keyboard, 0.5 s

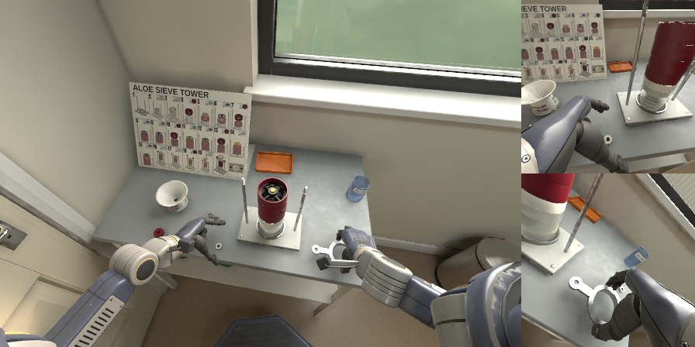R 230 646 225, 2 100 2, 15 -2 99, 73, tips 16 4 124, 23 91 126, 6 92 125, -10 43 56, -22 42 51. L -122 636 259, 58 82 0, 1 0 -100, 96, tips 15 12 123, 23 -103 125, 6 -106 125, -10 -40 66, -21 -39 59. Base. Head -5 52. Camera 683, 0 78 62, 100 0 0

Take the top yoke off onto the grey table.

R> a3 f13 w13 e1 x15 thumb -1 -6 1 index 0 2 0 middle 0 2 1 L> d17 r46 w27 i2 e6 j7 x6 thumb 0 -5 1 index 0 3 1 middle 0 6 -1
